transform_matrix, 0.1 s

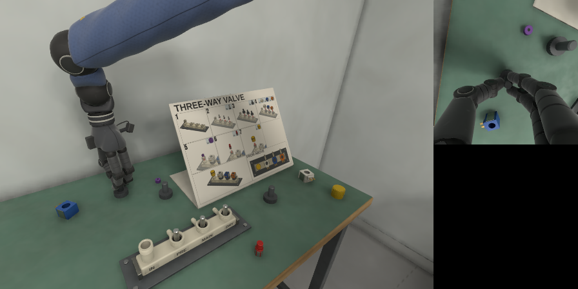R 980 -39 49, -5 -1 -100, -99 -10 5, 3, tips 0 -14 176, 15 12 178, -15 12 178. Base. Camera 412 152 439, 60 -66 -45, -73 -68 2
matrix: 0.097 -0.994 -0.053 0.980 -0.995 -0.097 -0.008 -0.039 0.003 0.053 -0.999 0.049; gripper: 0.003; thumb: 0.000 -0.014 0.176; index: 0.015 0.012 0.178; middle: -0.015 0.012 0.178
base: 0.000 0.000 0.000

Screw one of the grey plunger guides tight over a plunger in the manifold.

matrix: 0.097 -0.994 -0.053 0.980 -0.995 -0.097 -0.008 -0.039 0.003 0.053 -0.999 0.051; gripper: 0.000; thumb: 0.000 -0.005 0.173; index: 0.015 0.006 0.176; middle: -0.015 0.007 0.175
